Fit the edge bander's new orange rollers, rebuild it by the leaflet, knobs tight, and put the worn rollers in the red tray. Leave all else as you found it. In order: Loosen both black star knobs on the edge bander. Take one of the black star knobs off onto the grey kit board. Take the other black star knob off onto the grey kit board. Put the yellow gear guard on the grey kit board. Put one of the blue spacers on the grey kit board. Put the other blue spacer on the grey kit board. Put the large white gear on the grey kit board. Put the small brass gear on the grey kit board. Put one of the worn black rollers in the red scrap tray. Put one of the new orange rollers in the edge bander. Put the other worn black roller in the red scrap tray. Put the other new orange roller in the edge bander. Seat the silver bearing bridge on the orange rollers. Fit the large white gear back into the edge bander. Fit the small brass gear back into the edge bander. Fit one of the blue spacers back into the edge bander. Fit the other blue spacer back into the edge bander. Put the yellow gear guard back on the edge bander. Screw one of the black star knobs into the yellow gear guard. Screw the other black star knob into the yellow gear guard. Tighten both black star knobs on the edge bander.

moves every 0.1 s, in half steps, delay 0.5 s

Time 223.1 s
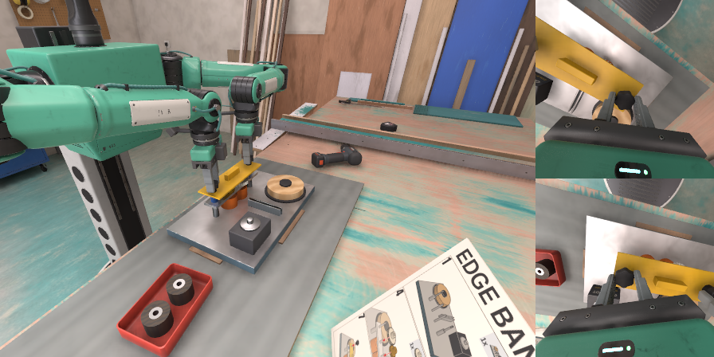C531 R461597399501600500530500595034e410524323 L484596438499600500531500595034e506548527

R495498497499514502500
hold
hold
L497498501500522500500
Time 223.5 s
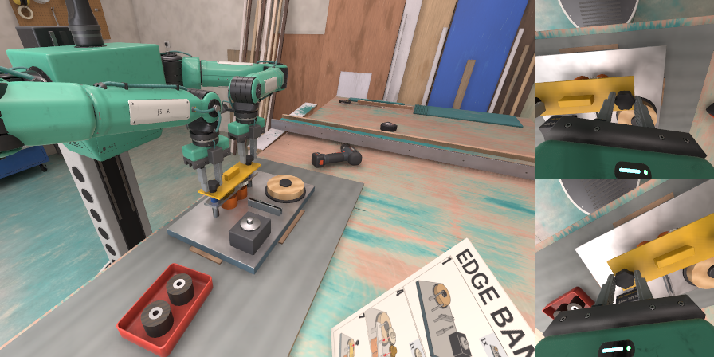C531 R461597399500600501574499567034e409524323 L484596438499600500574500567035e506548527

L497498501500538500500
L500498500500540500500
L497500501501532498500
L497500501501520498500
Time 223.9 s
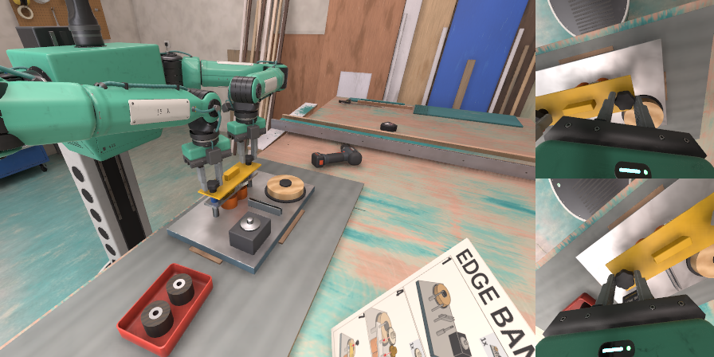C531 R461597399500600501579499561034e409523323 L484596438500600500580500561034e506548527

hold
hold
R498498499500500500500
hold
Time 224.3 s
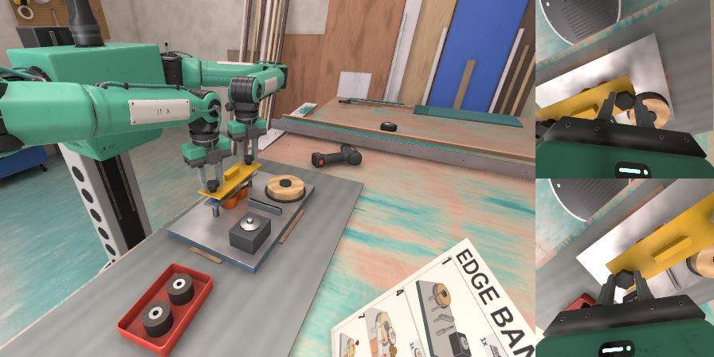C531 R461597399500600501579499561034e409523323 L484596438499600500590501543035e506548527

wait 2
R498498499500500500522 L498500499500502500522
R497498498
L498498499
R496498500
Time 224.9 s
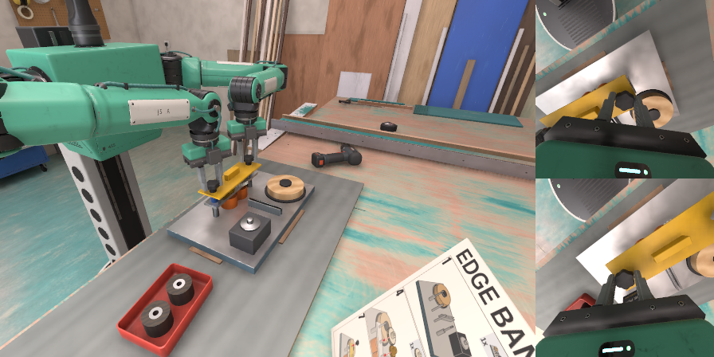C531 R461597399500600501580499560034e409524323 L484596438500600500592500538034e506548527

hold
hold
L497496501
R497494501 L497492501
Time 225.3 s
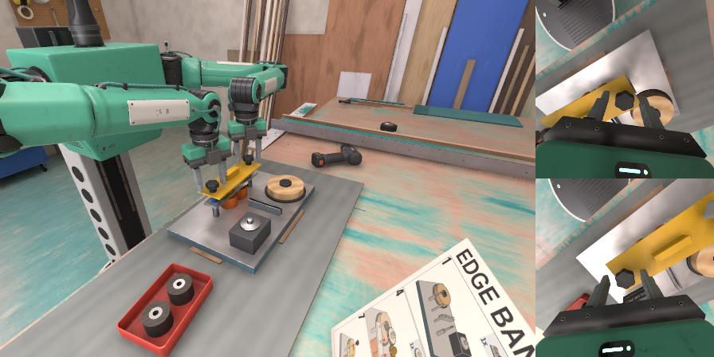C531 R460597399500600501580499560056e409524323 L484597438500600500593500538056e506548527

R497486501 L499486502
R497476501 L499478502
R498466499 L497468501
R496456500 L496456502
R490448497 L496448507
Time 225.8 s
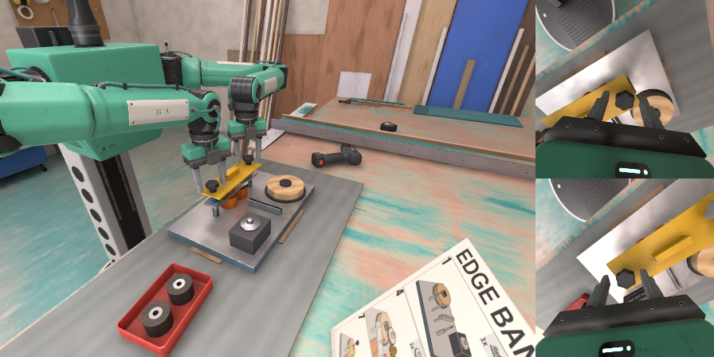C531 R460597399500600501580499560056e409523323 L484596438500600500593500537056e506548527

R474436492 L494436522
R457426487 L489426542
R436430479e445462475 L485428565
R418442473 L480442583
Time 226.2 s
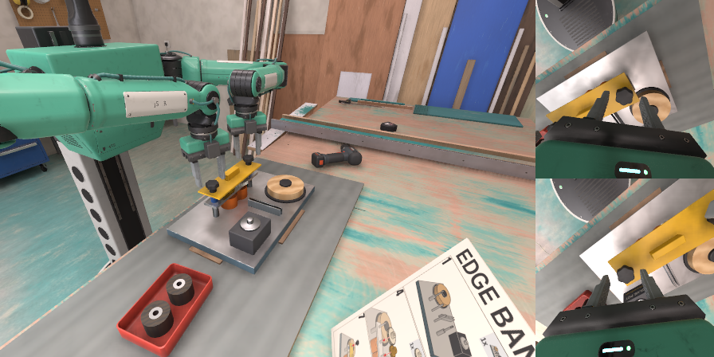C531 R460591399500600501580499560056e408520322 L484590438500600500593500537056e506545527

R419456472 L480458583
R429468475 L484468572
R448480482 L488480553
R466486487 L492488537
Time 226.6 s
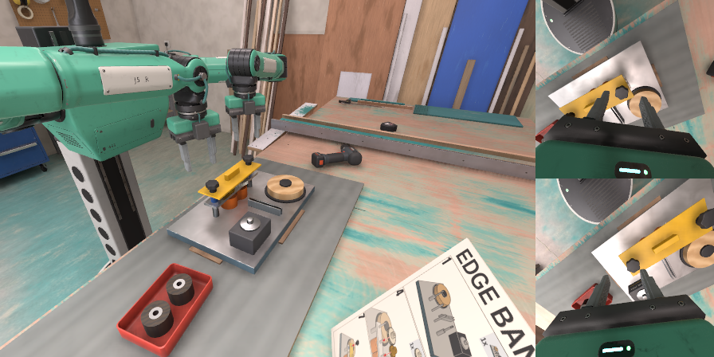C531 R452577396500600501580499560056e400513319 L483576446500600500593500537056e505538534

R481492493 L495492520
hold
hold
hold
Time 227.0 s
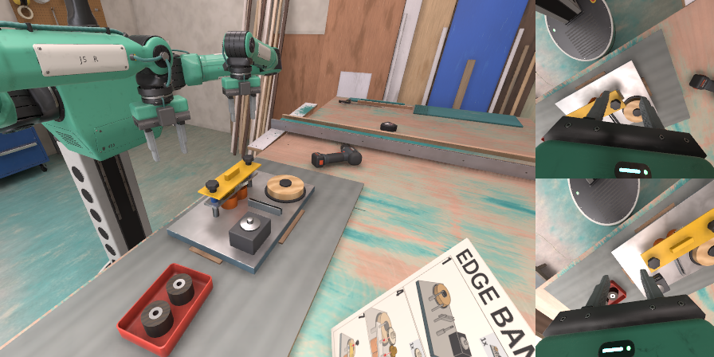C531 R438570391501600501580499560056e386510312 L479569461500600499593501537056e500536549

hold
hold
hold
hold
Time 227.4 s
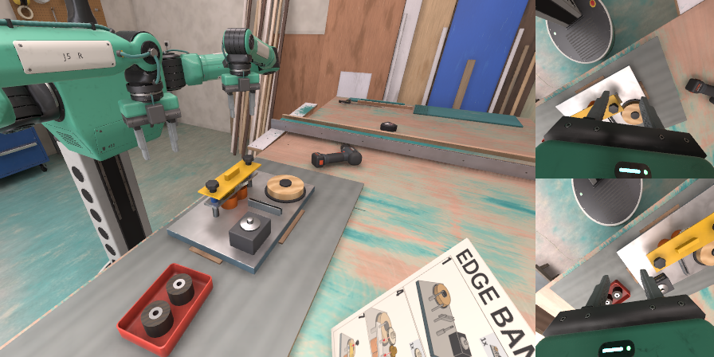C531 R436569390500600501580499560056e384510312 L479568464499600500593501537056e499536551

hold
hold
hold
hold
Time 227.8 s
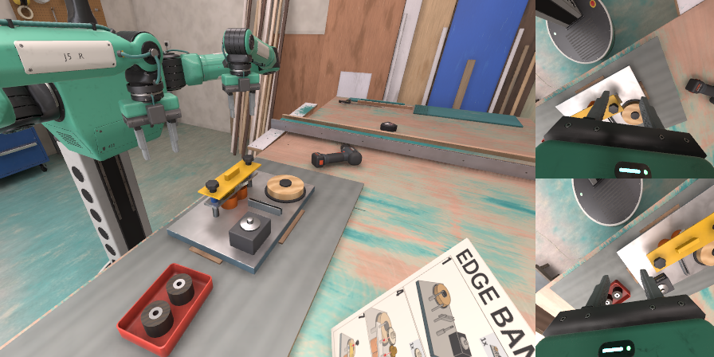C531 R436569390500600501580500560056e384510312 L479568464499600500593501537056e499536551

hold
hold
hold
hold
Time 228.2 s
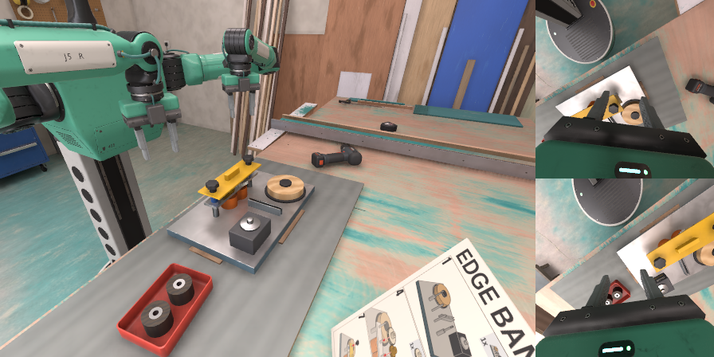C531 R436569390500600501580500560056e384510312 L479568464499600500593501537056e499536551

done
